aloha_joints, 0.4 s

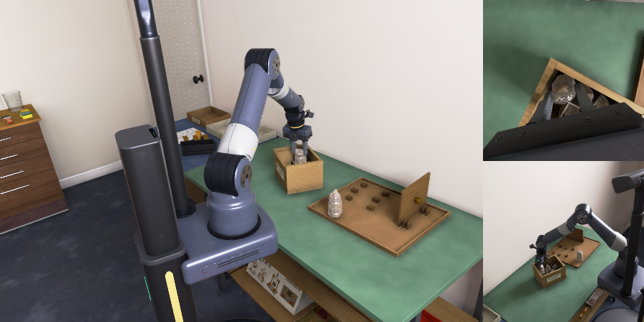R joints -39 53 70 -2 47 9, 511 358 115, 15 9 -98, 53 -85 0, 44. Torso joints 562. Base. Camera -238 -882 782, 33 84 -43, 91 -40 -9
[-0.680, 0.921, 1.230, -0.036, 0.816, 0.149, 0.40, 0.562, 0.000, 0.000, 0.000]

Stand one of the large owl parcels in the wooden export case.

[-0.680, 0.963, 1.229, -0.036, 0.776, 0.141, 0.49, 0.562, 0.000, 0.000, 0.000]
